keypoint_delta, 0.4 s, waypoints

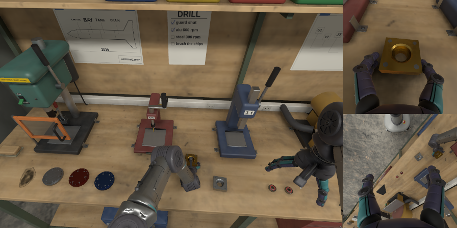R 247 352 160, 0 100 0, -66 0 75, 83, tips 0 -50 96, 8 49 97, -8 49 97. L 97 799 463, 10 54 83, 99 0 -12, 66, tips 0 37 97, 8 -38 97, -8 -41 97. Camera 813, 0 70 71, 100 0 0

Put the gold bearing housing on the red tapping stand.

R500500500 L500500500475501503526502497t500463491i500533495m500533497
